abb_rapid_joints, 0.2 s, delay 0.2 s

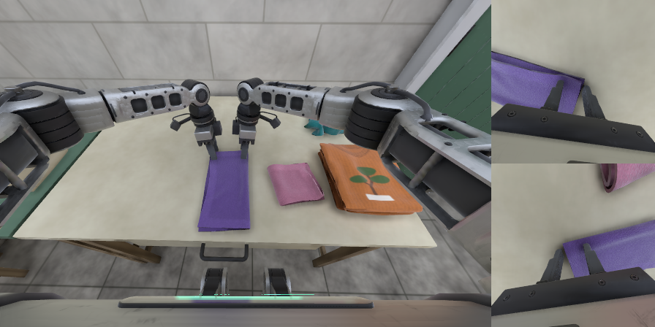R joints 79 4 -95 54 95 -79 -42, 509 7 803, -13 10 -99, -99 -3 13, 39. L joints 80 24 -96 70 95 -78 -43, 504 111 802, -13 -11 -99, 99 3 -13, 36. Torso joints 369. Base. Head 0 52. Camera 115 0 1235, 62 0 -79, 0 -100 0
T_ROB_R: MoveAbsJ [79.4,3.6,-95.3,53.5,94.7,-79.2,-42.3], vmax, fine, tool0;
T_ROB_R: g_MoveTo 38.9;
T_ROB_L: MoveAbsJ [80.0,24.3,-96.1,70.2,94.8,-77.8,-43.0], vmax, fine, tool0;
T_ROB_L: g_MoveTo 36.3;
Set_torso [369.3];
Set_base [0.0,0.0,0.0];
Set_head [0.1,52.0];

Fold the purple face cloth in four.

T_ROB_R: MoveAbsJ [78.7,3.2,-95.4,52.6,94.4,-78.8,-42.6], vmax, fine, tool0;
T_ROB_L: MoveAbsJ [79.4,24.0,-96.2,69.8,94.5,-77.3,-43.1], vmax, fine, tool0;
